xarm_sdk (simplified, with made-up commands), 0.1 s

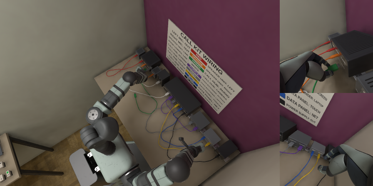R 481 -218 209, 9 21 -97, 94 -33 1, 12, tips 12 22 104, 12 57 105, 6 37 62, -8 34 55. L 566 516 53, 49 10 -87, 19 -98 0, 4, tips 11 -28 104, 14 -52 106, 6 -38 52, -8 -36 47. Base. Camera 181 -236 1411, 16 39 -91, 83 -55 -9
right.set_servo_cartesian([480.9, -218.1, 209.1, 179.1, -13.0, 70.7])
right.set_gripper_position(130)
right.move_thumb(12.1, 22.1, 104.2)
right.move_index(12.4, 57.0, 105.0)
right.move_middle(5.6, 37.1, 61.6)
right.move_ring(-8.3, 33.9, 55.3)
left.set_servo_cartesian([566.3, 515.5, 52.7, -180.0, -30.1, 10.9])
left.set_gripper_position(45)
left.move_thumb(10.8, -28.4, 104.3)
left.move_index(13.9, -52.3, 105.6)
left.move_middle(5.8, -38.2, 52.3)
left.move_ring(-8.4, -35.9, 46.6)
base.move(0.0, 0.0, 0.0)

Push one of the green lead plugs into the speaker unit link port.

right.set_servo_cartesian([480.8, -218.1, 209.2, 179.2, -13.0, 70.7])
right.set_gripper_position(133)
right.move_thumb(11.7, 21.8, 104.4)
right.move_index(12.2, 57.1, 104.9)
right.move_middle(5.5, 37.3, 60.9)
right.move_ring(-8.3, 33.9, 55.0)
left.set_servo_cartesian([567.5, 515.1, 52.6, -180.0, -30.1, 10.9])
left.set_gripper_position(0)
left.move_thumb(15.7, -55.7, 91.5)
left.move_index(17.9, -24.6, 92.3)
left.move_middle(5.8, -38.2, 52.2)
left.move_ring(-8.4, -35.9, 46.5)
